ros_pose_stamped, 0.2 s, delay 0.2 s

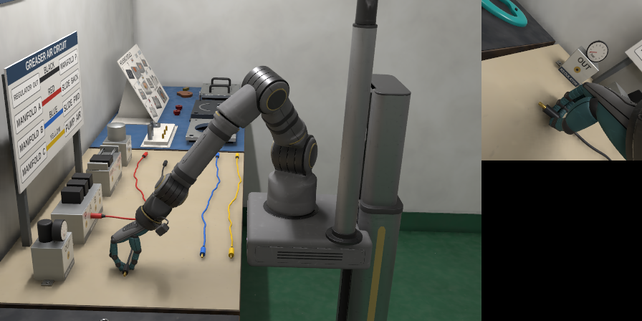R 463 241 832, 2 6 -100, 100 0 2, 9, tips 12 25 105, 20 47 105, 5 46 105. Base. Camera 192 1437 1558, 0 -94 -35, -100 -1 3
pose: {position: {x: 0.4630, y: 0.2410, z: 0.8323}, orientation: {x: -0.708, y: -0.706, z: -0.029, w: 0.016}}
gripper: {position: 0.0087}
thumb: {thumb_x: 0.0125, thumb_y: 0.0251, thumb_z: 0.1045}
index: {index_x: 0.0200, index_y: 0.0469, index_z: 0.1053}
middle: {middle_x: 0.0055, middle_y: 0.0458, middle_z: 0.1047}
base: {forward: 0.0000, left: 0.0000, turn_left: 0.000}

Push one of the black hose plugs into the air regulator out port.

pose: {position: {x: 0.4630, y: 0.2423, z: 0.8486}, orientation: {x: -0.724, y: -0.689, z: -0.022, w: 0.021}}
gripper: {position: 0.0000}
thumb: {thumb_x: 0.0153, thumb_y: 0.0500, thumb_z: 0.0954}
index: {index_x: 0.0170, index_y: 0.0349, index_z: 0.1003}
middle: {middle_x: 0.0045, middle_y: 0.0368, middle_z: 0.0997}
